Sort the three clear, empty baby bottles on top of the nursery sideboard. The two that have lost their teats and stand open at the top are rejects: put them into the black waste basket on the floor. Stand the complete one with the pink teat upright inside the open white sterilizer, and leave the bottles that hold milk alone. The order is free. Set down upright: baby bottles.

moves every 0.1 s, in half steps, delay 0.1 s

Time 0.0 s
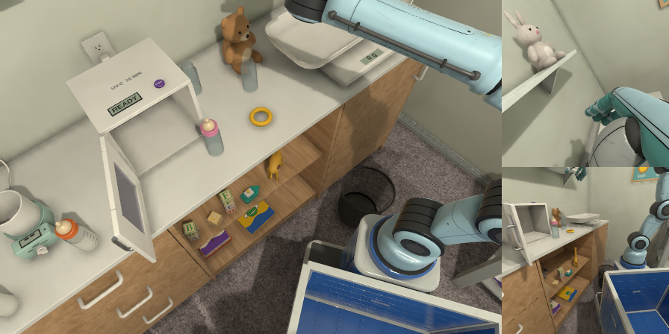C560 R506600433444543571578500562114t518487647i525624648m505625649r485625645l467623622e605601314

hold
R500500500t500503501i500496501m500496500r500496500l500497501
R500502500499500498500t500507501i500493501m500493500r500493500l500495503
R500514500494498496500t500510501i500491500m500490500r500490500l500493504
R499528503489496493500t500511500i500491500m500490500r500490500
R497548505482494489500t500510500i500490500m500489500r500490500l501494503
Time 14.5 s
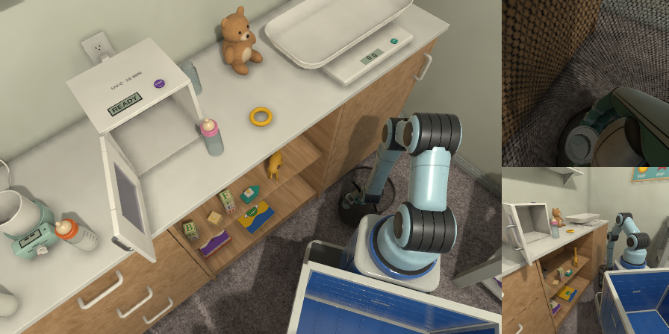C560 R598906423453588501571537560049t518522647i525589649m504589649r485584645l468586630e606737407

hold
hold
Rt500506499i499495499m501497499
Rt500502500i500499500m500499500
Rt500499500i500501500m500501500
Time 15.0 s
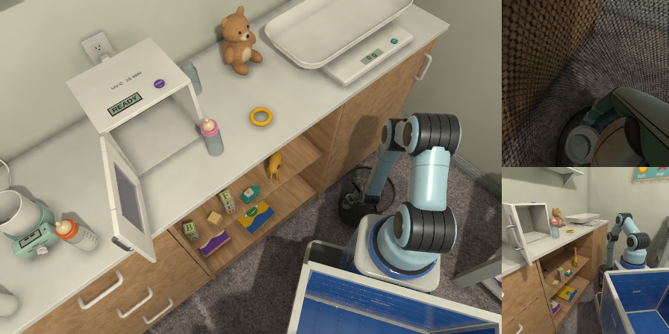C560 R598906423453588501571537560049t518522647i525589649m505589649r485584645l468586630e606737407

Rr500501500l500501500
Rt500499500i500501500m500501500r500502500l500502500
Rt500499500i500501500m500501500
Rt500497500i500503500m500504500r500504500l500504500
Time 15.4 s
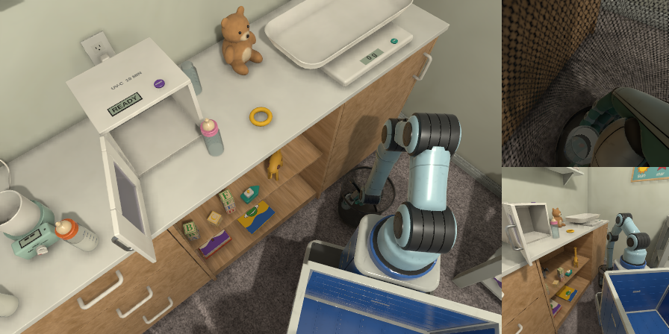C560 R598906423453588501571537560052t518521648i525590649m504590649r485585645l467587630e606737407

Rt500493500i500507500m500507500r500509500l500509500
Rt500493500i500507500m500507500r500513500l501510500
hold
Rl500505500
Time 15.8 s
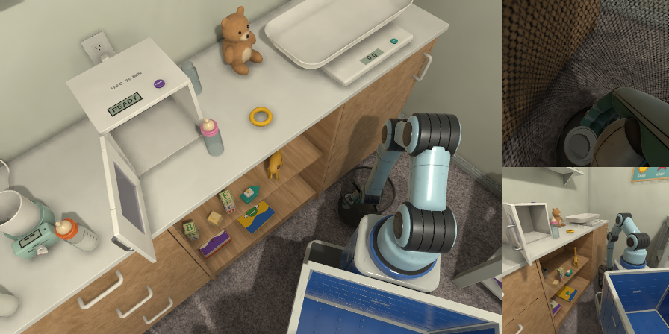C560 R598906423453588501571537560064t518515648i525596649m504597649r485594645l468596630e606737407

Rl499504500
hold
R500494500
R499486498
R500472500
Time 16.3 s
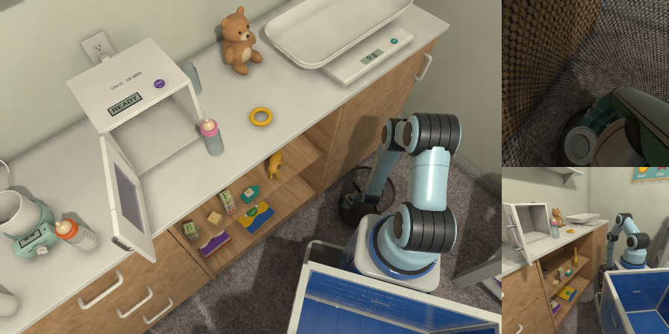C560 R598906423453588501571537560068t518512648i525598649m504598649r485599645l467602630e606737407

R499458498
R500438500
R501420502
R501400502
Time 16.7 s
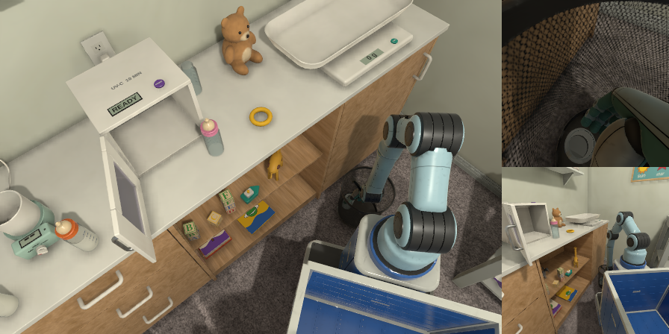C560 R598900422453588501571537560068t518512648i525598649m504598649r485599645l467602630e606731407

R500386500
R500376500
R500372500
R500370500
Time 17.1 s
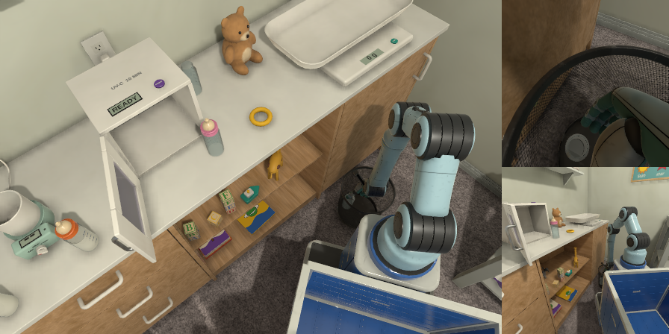C560 R598882423453588501571537560068t518512648i525598649m504598649r485599645l467602630e606713407

R499370498
R500368500
R500370500
R500380500e498380454
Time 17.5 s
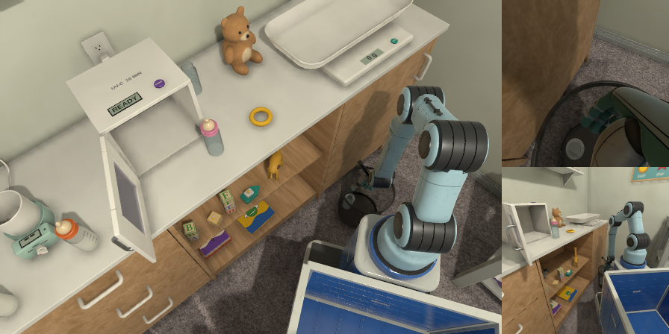C560 R598861423453589501571537560068t518512648i525598649m504598649r485599645l467602630e605692403

R500396500
R500420500
R500446500
R500470500
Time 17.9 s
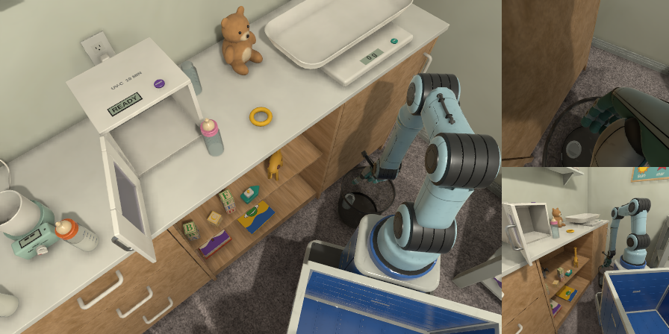C560 R598843423453588501571537560068t518512648i525598649m504598649r485599645l467602630e605674396

hold
hold
hold
R500498500t500501500
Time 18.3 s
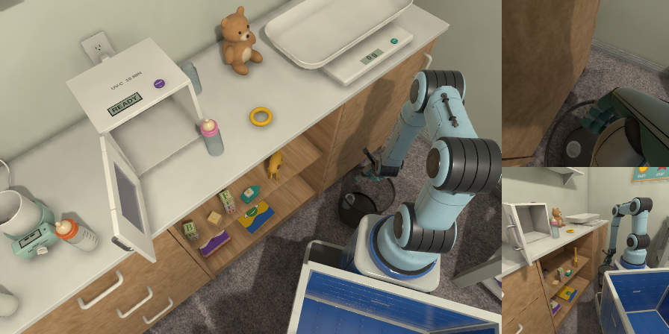C560 R598839423453588501571537560068t518512648i525598649m504598649r485599645l467602630e605670394

R498486501t500497500i500504500m500504500r500503500l500503500
R496470499500498500500t500494500i500506500m500507500r500506500l501503500
R492440494500496500500
R486412490498494501500i500503500
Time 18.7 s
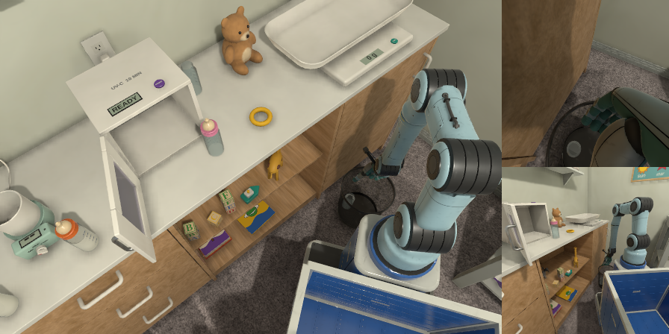C560 R597836422453588501571537560076t518509648i525603649m504603649r485603645l468605630e604668393

R479384486497490499500
R472366480497488499500
R467356475499484498500
R461352471497482499500
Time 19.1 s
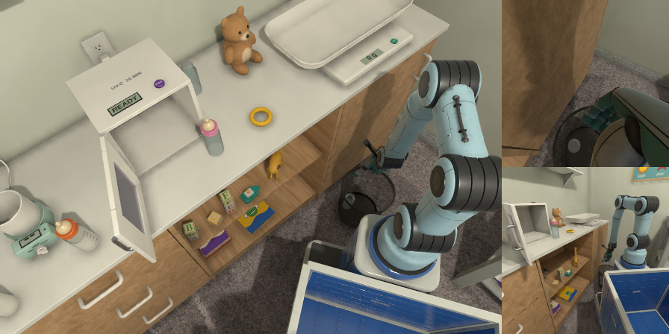C560 R594818420454589498568537564080t518507648i525604649m504605649r485605645l468605630e601652384

R458352468497480499500
R454352465497480499500
R452354463498478501500
R452360463497478499500
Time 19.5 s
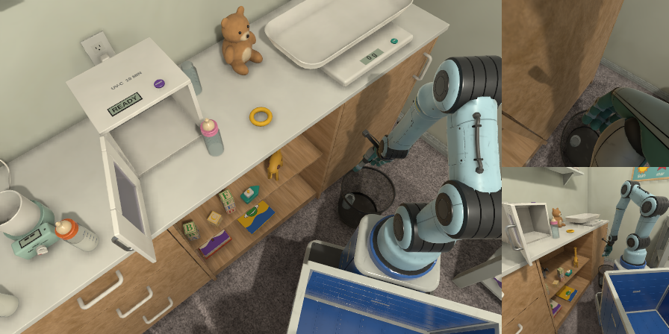C560 R587793414456589493561536570080t518507648i525604649m504605649r485605645l468605630e597631364

R460382469497482499500
R465404476497484499500
R468424479497486499500
R468434481498488501500
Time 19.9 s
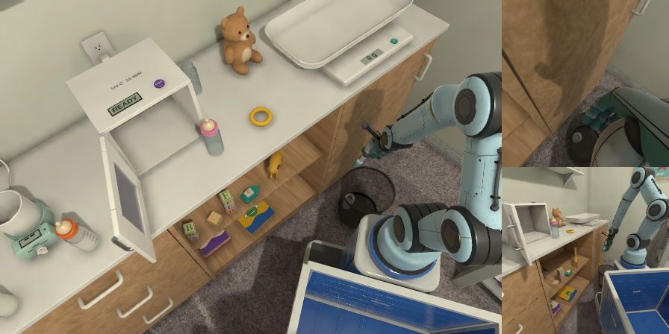C560 R582774409458590488554536576080t518507648i525604649m504605649r485605645l468605630e595618341

R465422478498486501500
R460398473497482499500
R455372466497478499500
R452360463497476499500
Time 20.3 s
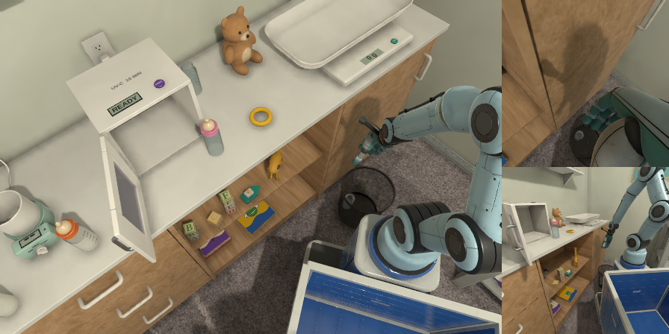C560 R577760405460590484548536580080t518507648i525604649m504605649r485605645l468605630e595611328

R452354463497472499500
R450354464497472499500
R447354467497470499500
R441354469497468499500
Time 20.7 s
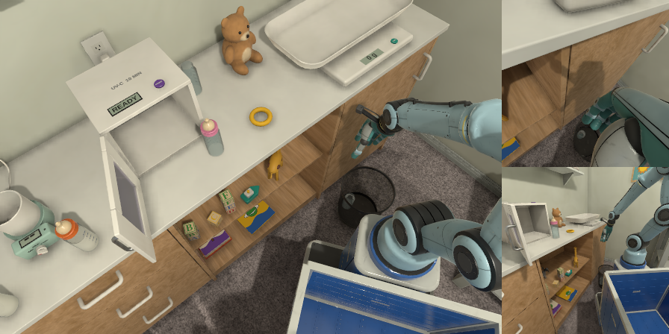C560 R569737399464591478537536586080t518507648i525604649m504605649r485605645l468605630e599607303

R434356473497466497500
R427360478497464497500
R417368485497462497500
R405374494497460499500
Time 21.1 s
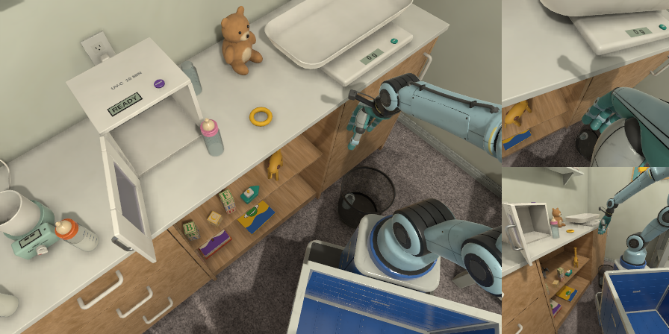C560 R559714394471591471521535591080t518507648i525604649m504605649r485605645l468605630e606606289

R392386504497458499500
R380396513497458499500
R370410522497458499500
R364422528497460499500
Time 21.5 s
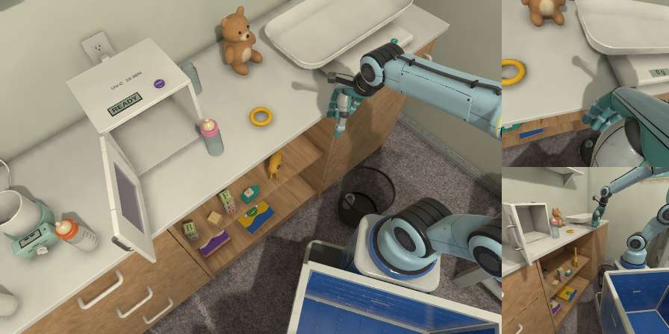C560 R542695395481592465500536593080t518507648i525604649m504605649r485605645l468605630e610604294

R358434537498462501500
R354446542498466501500
R352452549500470500500
R351458554500472500500
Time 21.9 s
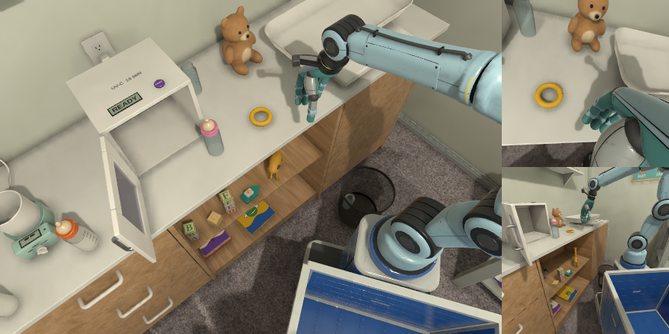C560 R519684400490592461481537591080t518507648i525604649m504605649r485605645l468605630e603600310

R353464559500476500500
R355468565500478500500
R356470569500480500500
R360472574500482500500
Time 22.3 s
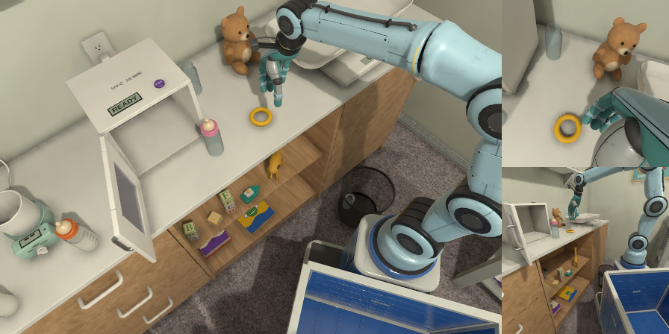C560 R496678410497592460469537588080t518507648i525604649m504605649r485605645l468605630e588599327

R364474579500486500500
R368472586500488500500
R372474591500490500500
R378474595500492500500
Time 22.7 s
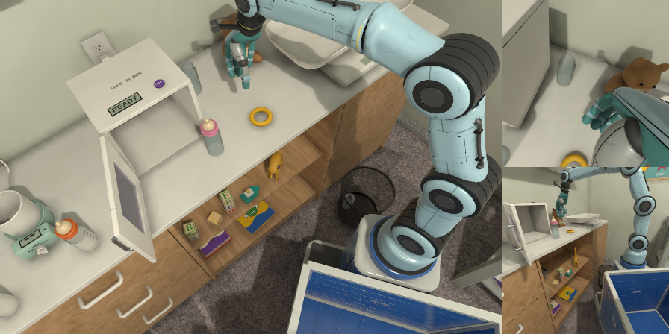C560 R474673423501592460462537584080t518507648i525604649m504605649r485605645l468605630e570603345

R380478597500492500500
R385480597500494500500
R390488594500494500500
R398496587500494500500
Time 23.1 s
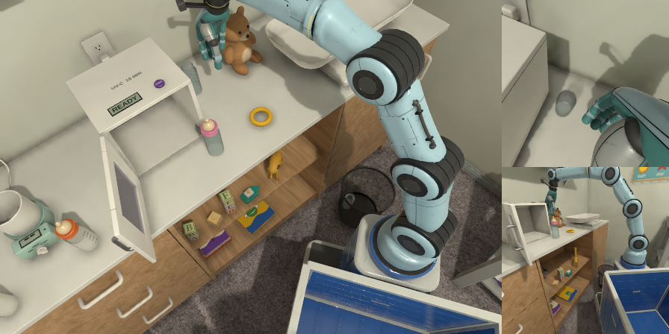C560 R454669439504592460458538583080t518507648i525604649m504605649r485605645l468605630e550614362

R413506569
R434510549
R457510529501498502500
R478506516
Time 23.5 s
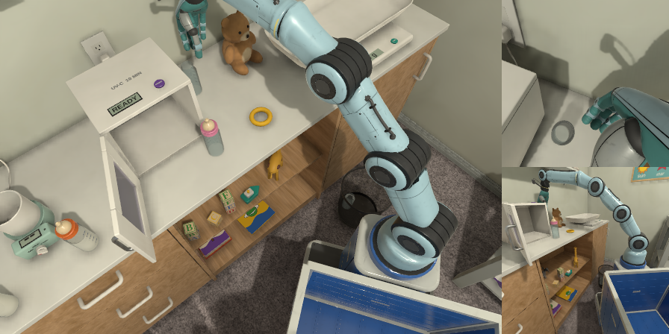C560 R441670450505592460456538581080t518507648i525604649m504605649r485605645l468605630e534629377

hold
hold
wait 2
R497506499
R492514496
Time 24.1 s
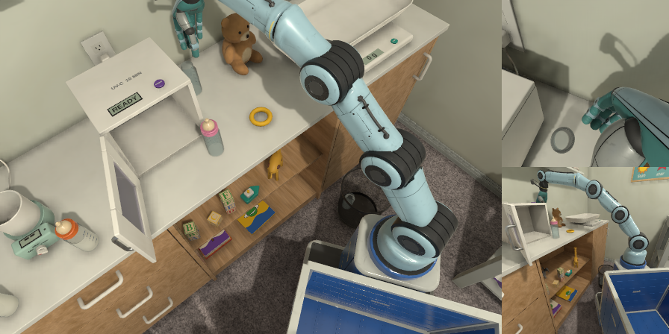C560 R439670451505592461455537581080t518507648i525604649m504605649r485605645l468605630e531633379

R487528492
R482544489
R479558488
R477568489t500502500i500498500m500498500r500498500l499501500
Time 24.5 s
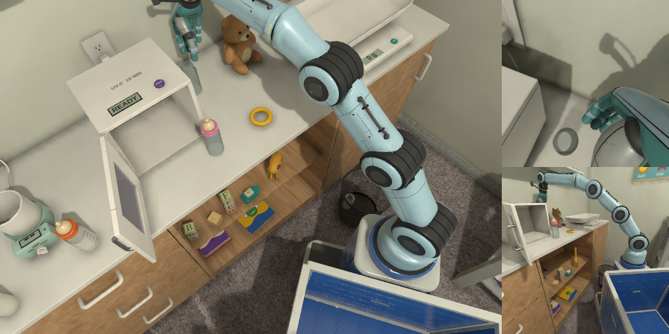C560 R437674450505592460455538581080t518507648i525604649m504605649r485605645l468605630e530633379

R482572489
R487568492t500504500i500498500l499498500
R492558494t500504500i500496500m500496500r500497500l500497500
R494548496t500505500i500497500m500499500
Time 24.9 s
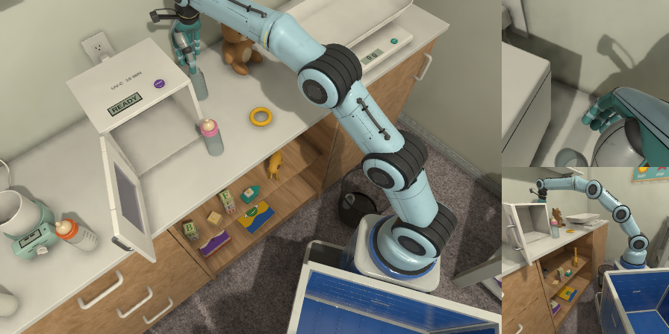C560 R434686449505592460455538581076t518509648i525603649m504603649r485603645l467605630e530633377

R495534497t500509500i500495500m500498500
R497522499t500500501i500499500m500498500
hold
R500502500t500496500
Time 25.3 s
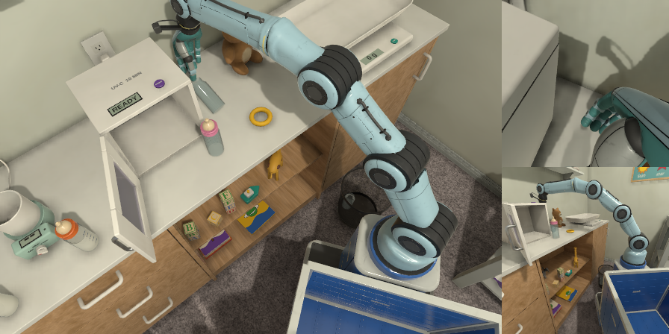C560 R433693448505592460455538581066t518516648i525598649m504601649r485601645l467602630e529634377

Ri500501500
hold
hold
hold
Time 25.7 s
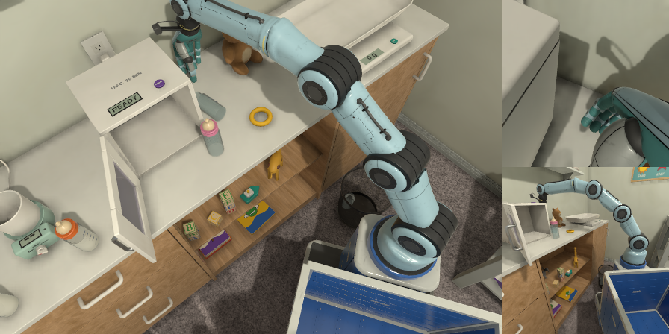C560 R433693448505592460455537581070t518512648i525599649m504599649r485601645l467602630e529634377

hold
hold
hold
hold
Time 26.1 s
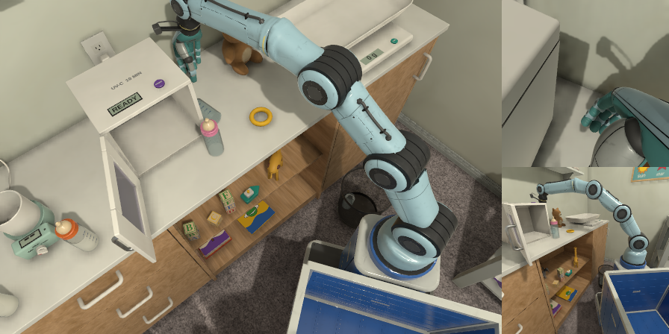C560 R433693448505592461455537581070t518512648i525599649m504599649r485601645l467602630e530634377

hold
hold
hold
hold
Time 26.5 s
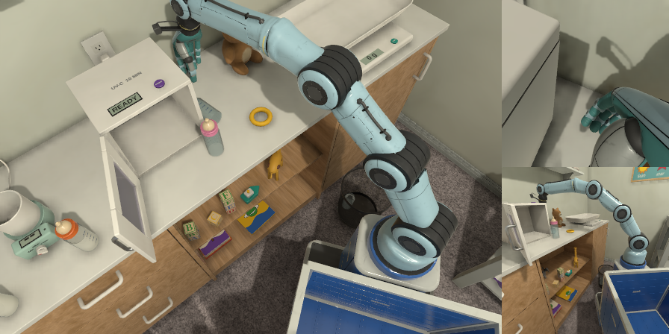C560 R433693448505592461455537581070t518512648i525599649m504599649r485601645l467602630e530634377

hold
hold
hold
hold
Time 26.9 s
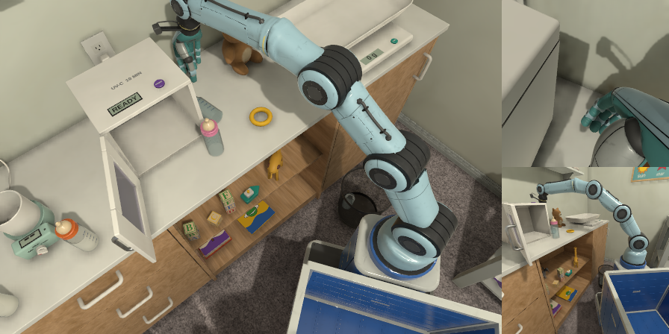C560 R433693448505592461455537581070t518512648i525599649m504599649r485601645l467602630e530634377

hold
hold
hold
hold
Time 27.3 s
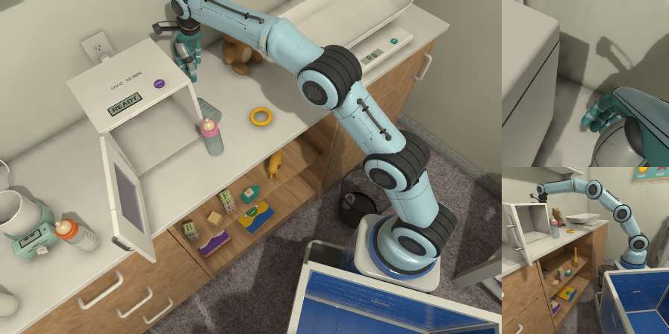C560 R433693448505592461455537581070t518512648i525599649m504599649r485601645l467602630e530634377

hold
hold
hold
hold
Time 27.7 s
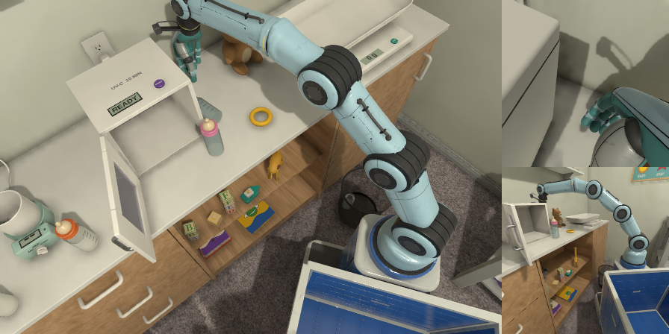C560 R433693448505592461455537581070t518512648i525599649m504599649r485601645l467602630e530634377

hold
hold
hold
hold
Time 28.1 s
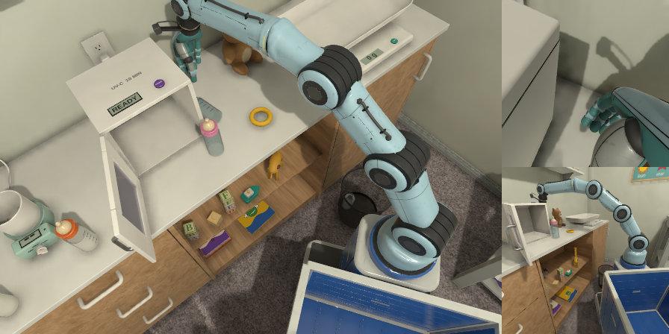C560 R433693448505592461455537581070t518512648i525599649m504599649r485601645l467602630e530634377

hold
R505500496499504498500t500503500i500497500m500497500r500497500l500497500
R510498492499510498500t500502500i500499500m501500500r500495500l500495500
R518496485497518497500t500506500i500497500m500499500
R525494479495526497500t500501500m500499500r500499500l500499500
